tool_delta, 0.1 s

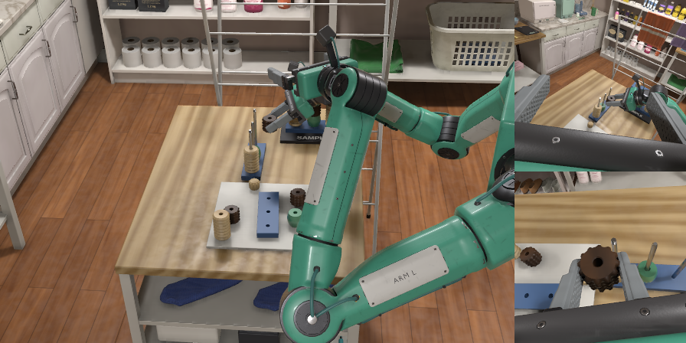R 3 958 1572, -81 57 -10, -11 0 99, 38. L 65 599 1187, -41 20 89, 91 -2 42, 110. Base. Camera 1135, -2 58 82, 100 3 0

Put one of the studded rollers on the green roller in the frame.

R506528493493500505491 L500500500 B500500500
